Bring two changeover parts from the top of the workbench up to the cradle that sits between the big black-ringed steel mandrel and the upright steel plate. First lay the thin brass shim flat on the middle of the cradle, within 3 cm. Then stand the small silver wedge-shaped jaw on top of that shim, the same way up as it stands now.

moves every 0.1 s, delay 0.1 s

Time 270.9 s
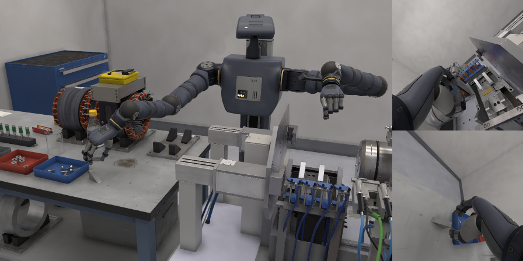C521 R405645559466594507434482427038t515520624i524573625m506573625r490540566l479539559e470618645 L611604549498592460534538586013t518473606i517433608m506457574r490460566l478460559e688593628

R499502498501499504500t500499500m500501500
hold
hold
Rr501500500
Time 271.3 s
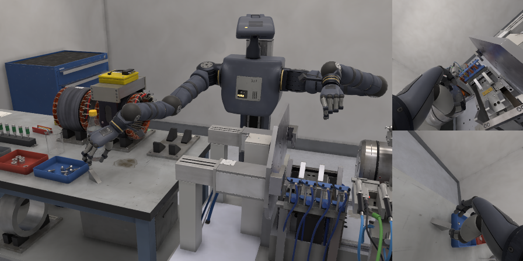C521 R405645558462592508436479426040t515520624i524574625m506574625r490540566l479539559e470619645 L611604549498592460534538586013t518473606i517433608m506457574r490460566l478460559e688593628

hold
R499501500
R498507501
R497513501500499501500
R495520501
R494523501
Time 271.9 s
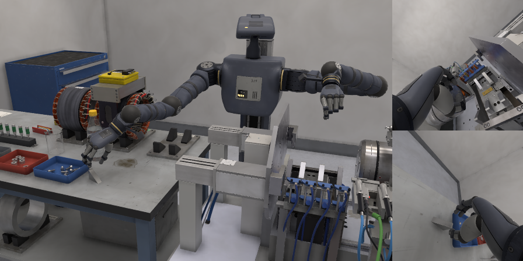C521 R404648558461592507436479426040t515520624i524574625m506574625r491540566l479539559e470620645 L611604549498592460534538586013t518473606i517433608m506457574r490460566l478460559e688593628

R494522501
R495519501
R497514501
R498510501
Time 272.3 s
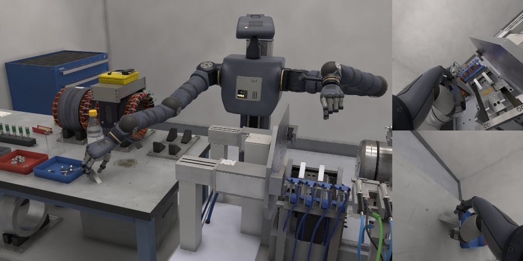C521 R401658558461592507437479425040t515520624i524574625m506574625r491540566l479539559e470621646 L611604549498592460534538586013t518473606i517433608m506457574r490460566l478460559e688593628

hold
hold
R500500500
Rt500505500i500495500m500495500
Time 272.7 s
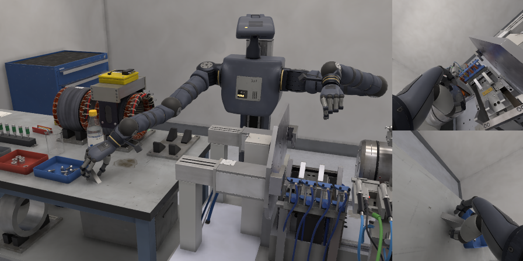C521 R401660559461592507437479425040t515520624i524574625m506574625r491540566l479539559e470621646 L611604549498592460534538586013t518473606i517433608m506457574r490460566l478460559e688593628

hold
Ri500495500m500495500
Rt500504500i500495500m500495500
Ri500495500m500495500
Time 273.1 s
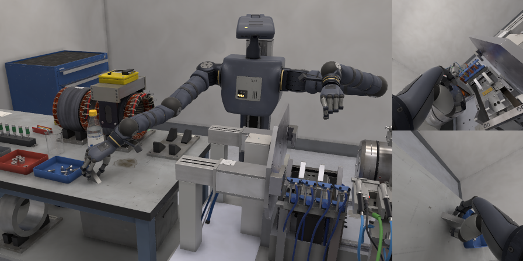C521 R401661559461592507437479425030t515524624i524569625m506569625r491540566l479539559e470621646 L611604549498592460534538586013t518473606i517433608m506457574r490460566l478460559e688593628

Rt500503500i500495500m500495500
Rt500504500i500495500m500495500
Rt500504500i500495500m500495500
Rt500504500i500495500m500495500
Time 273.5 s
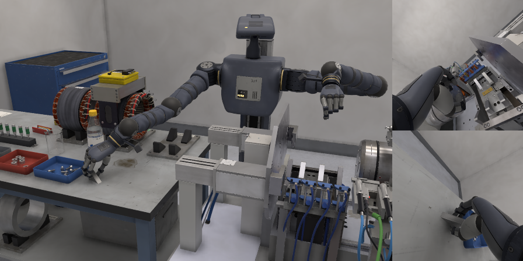C521 R401660559461592507437479425019t515528624i524563625m506563625r491540566l479539559e470621646 L611604549498592460534538586013t518473606i517433608m506457574r490460566l478460559e688593628

Rt500504500i500495500m500501500
Rt500502499i499499499m500499499
Rt500509498i499496499m500495498r499500498l500500499
Rt501515495i498493497m500492497r500500497l500500497
Rt501517495i499491497m500492497
Ri499491497m499491497r500500497l501500498
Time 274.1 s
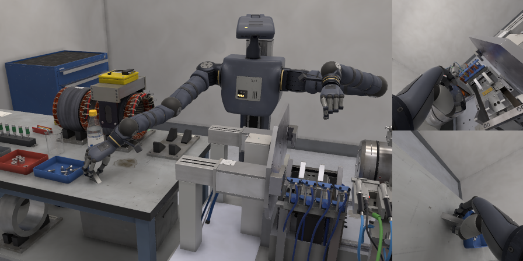C521 R401660559461592507437479425014t515531624i524560625m506561625r490540564l479540558e470621646 L611604549498592460534538586013t518473606i517433608m506457574r490460566l478460559e688593628

Rr500500497l501501498
Rl500500498
Rt502517495r500500497l500500498
Rl500500498
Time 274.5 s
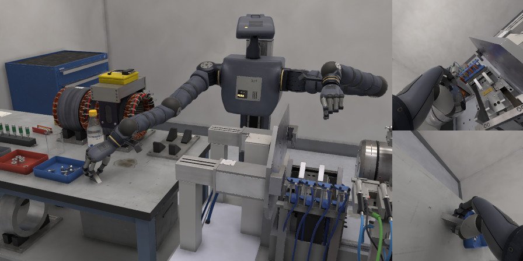C521 R401660559461592507437479425013t515531624i524559625m506560625r491540560l479540554e470621646 L611604549498592460534538586013t518473606i517433608m506457574r490460566l478460559e688593628

R500498500r500501497l500501498 L500498500
R500494500e500493500 L500494500e500493501
R500487500e500486500 L500487501e501486501
R500479501m500493497r499501498l500501498e500480500 L500480501e501480501
R500474501e500478500 L501476501e500477500
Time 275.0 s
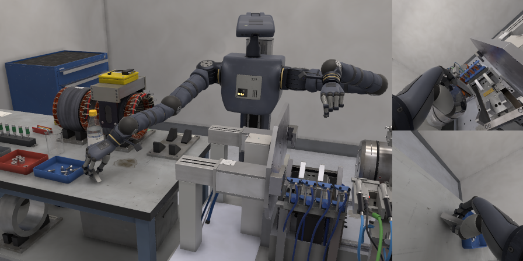C521 R401658558461592507437479425013t516531624i524559625m506559625r491541558l479541552e470618646 L611601549497592460534538586013t518473606i517433608m506457574r490460566l478460559e688590628

R500470500e500477500 L500472500e499476499
R501472500t501517494r500502499e500478500 L500474500e499478499
R501476500e500478500 L500477500e500478500
R500477500e500477500 L500478501e500477500
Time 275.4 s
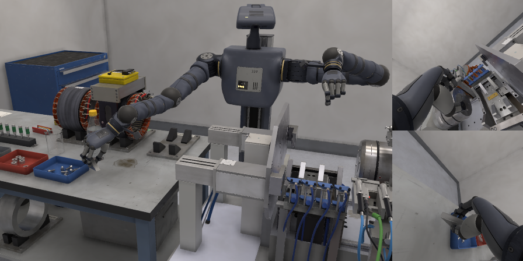C521 R401646559461592507437479426013t516531624i524559625m506560625r490542556l478542551e470609646 L611590549497592460534538586013t518473606i517433608m506457574r490460566l478460559e687580628

R500479500e500478500 L500479501e500479501
R500478501e500479500 L500479500e500480500
R500478501e500478500 L501478500e500479500
R500477500e500477500 L501478500e500477501
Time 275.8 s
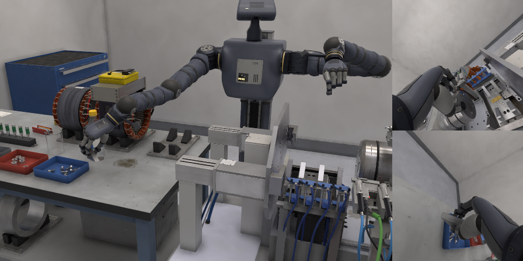C521 R401637559461592507437479425013t516531624i524559625m506560625r490543555l478542551e470599646 L611580549498592460534538586013t518473606i517433608m506457574r490460566l478460559e687571628

R501477500e500478500 L500478501e500478501
R500477500e500478500 L500478501e500479500
R500480501e500479500 L500480500e500480500
R500484501e500479500 L500484500e501480502
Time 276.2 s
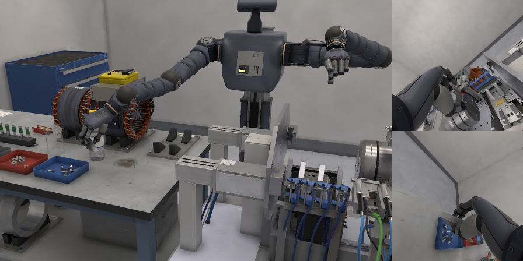C521 R401627559461592507437479425013t516531624i524559625m506560625r490543555l478542551e470590646 L611571549498592460534538586013t518473606i517433608m506457574r490460566l478460559e687561628

R500490500e501485500 L500491500e501485502
hold
R501499500
hold
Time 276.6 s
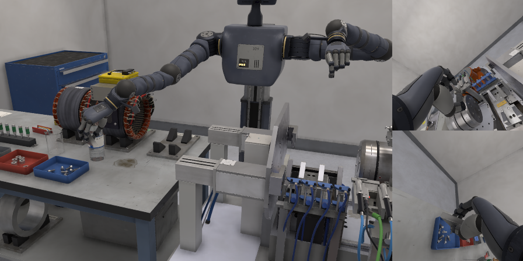C521 R401623559461592507437479426013t516531624i524559625m506560625r490543555l478542551e470584646 L611566549498592460534538586013t518473606i517433608m506457574r490460566l478460559e688555628

hold
hold
R508497499497499499500
R518496497494497498500
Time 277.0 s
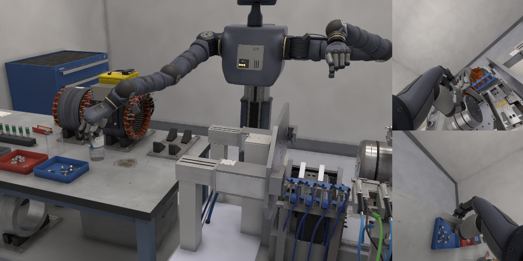C521 R401623559461592507437479425013t516531624i524559625m506560625r490543555l478542551e470584646 L611566549498592460534538586013t518473606i517433608m506457574r490460566l478460559e688555628

R527495497492496497500
R533493497490494496500
R541491497488492495500 L501499501
R549490497486491494500
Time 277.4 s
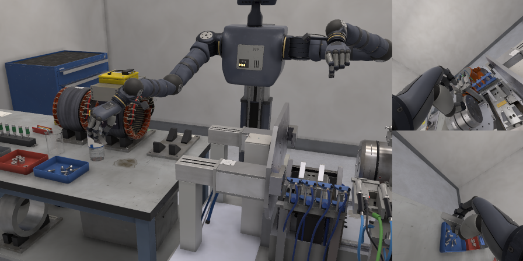C521 R412621557465593494440473424013t516531624i524559625m506560625r490543555l478542551e472598652 L611566549498592460534538586013t518473606i517433608m506457574r490460566l478460559e688555628

R552490498485490495500e508533523
R553490500486488496500e502528526
R553490504489486498500e503526525
R553489509491485499500e506524522
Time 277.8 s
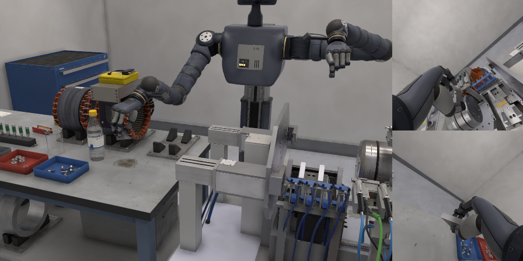C521 R434617555474592470450460423013t516531624i524559625m506560625r490543555l478542551e475613661 L611566549497592460534538586013t518473606i517433608m506457574r490460566l478460559e688555628

R551488515495484501500e503519522
R549485519498483502500
R545481521502482500500
R543477522504483498500
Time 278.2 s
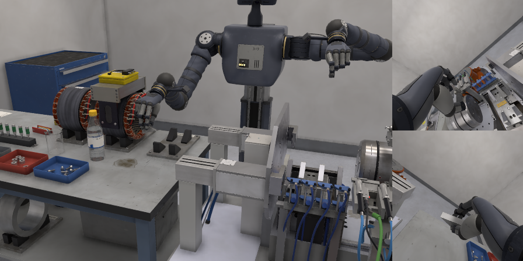C521 R456612560481588457469453417013t516531624i524559625m506560625r490543555l478542551e477621671 L611566549498592460534538586013t518473606i517433608m506457574r490460566l478460559e688555628

R545477519505486498500
R549480514506490498500
R552485511506494499500
R554490509506496501500e508495486
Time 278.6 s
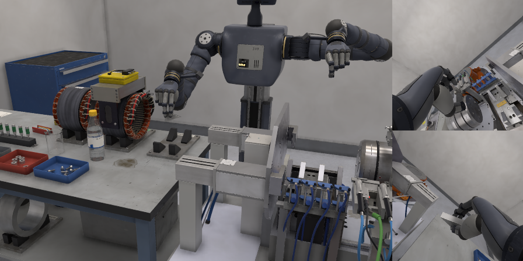C521 R476603569492591460486459410013t516531624i524559625m506560625r490543555l478542551e476621670 L611566549498592460534538586013t518473606i517433608m506457574r490460566l478460559e688555628

R555494509505498503500e502491486
R554497509505500504500e500488484
R554500509505501505500e502485481
R555502508505501506500e502480477
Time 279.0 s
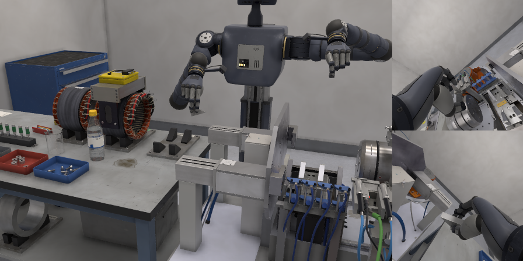C521 R500601573489594467490466407013t516531624i524559625m506560625r490543555l478542551e479618664 L611566549498592460534538586013t518473606i517433608m506457574r490460566l478460559e688555628

R556504508506501507500e503475473
R555506509506501507500e513477472
R554507509505501507500e528486474
R553509508505502507500e538493477
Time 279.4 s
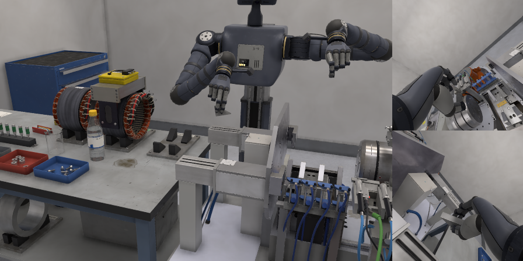C521 R523603577479594474491472404013t516531624i524559625m506560625r490543555l478542551e481608653 L611566549498592460534538586013t518473606i517433608m506457574r490460566l478460559e688555628

R551512508504502507500e539494481
R546514507504501507500e529487483
R535516506503501505500e517482484
R524517504502501503500t500517495e509483487
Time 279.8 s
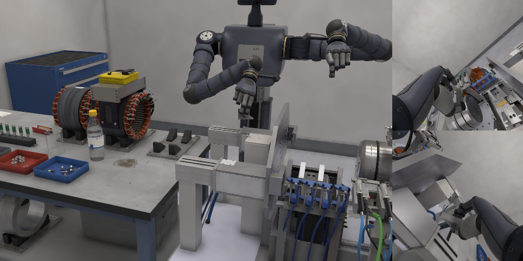C521 R544608581468593481492477403013t516531624i524559625m506560625r490543555l478542551e496604645 L611566549498592460534538586013t518473606i517433608m506457574r490460566l478460559e688555628

R514516503502500502500e504490493
R508512502501500501500e502495497
R504506501e501498499
hold
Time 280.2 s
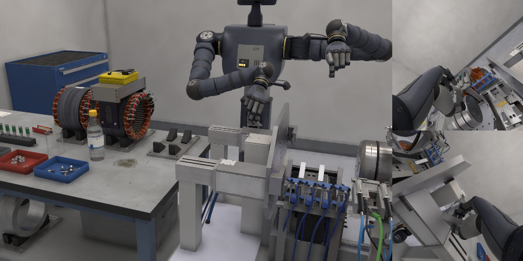C521 R552615582464592484491479403013t515531624i524559625m506560625r490543555l478542551e499599641 L611566549498592460534538586013t518473606i517433608m506457574r490460566l478460559e688555628

hold
R499500500
hold
R500502501e498498499
